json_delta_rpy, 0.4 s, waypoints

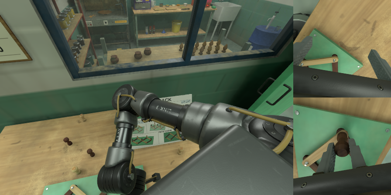R 204 -47 91, 0 0 -100, -100 -6 0, 27. L 331 450 163, 0 0 -100, 99 13 0, 110. Base. Camera 118 -42 769, 59 -36 -72, -52 -85 0

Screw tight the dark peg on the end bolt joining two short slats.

{"right": {"position": {"x": 0.4, "y": 0.0, "z": -0.2}, "rotation": {"roll": 0.0, "pitch": 0.0, "yaw": 53.2}, "grip": 0.37}, "left": {"position": {"x": 0.1, "y": 0.0, "z": 0.0}}, "base": {"forward": -0.1, "left": 0.0, "turn_left": 0.0}}
